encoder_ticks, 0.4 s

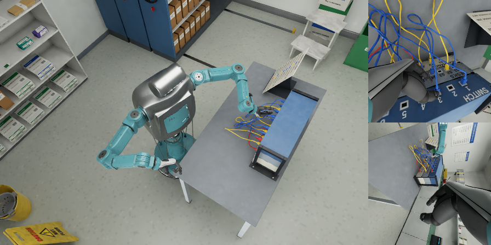R joints 100 70 -63 108 108 -64 -63, 515 -270 1190, 65 0 -76, 1 100 1, 14, tips 15 26 124, 15 68 126, 6 44 74. L joints 61 71 -62 114 24 -90 -86, 510 526 1015, 60 80 0, -1 1 100, 15, tips 16 -26 124, 15 -68 125, 7 -44 70. Torso joints 299. Base. Camera 991 -452 2526, -45 27 -85, 62 78 -9
3183,2843,1328,3279,3272,1317,1337,14,15,26,124,15,68,126,6,44,74,2742,2860,1341,3341,2321,1019,1072,15,16,-26,124,15,-68,125,7,-44,70,299,0,0,2048

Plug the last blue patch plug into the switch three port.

3183,2843,1328,3279,3272,1317,1337,14,16,27,124,15,67,125,6,44,74,2728,2952,1362,3504,2364,952,1120,14,15,-27,124,15,-67,125,6,-44,73,299,0,0,2048
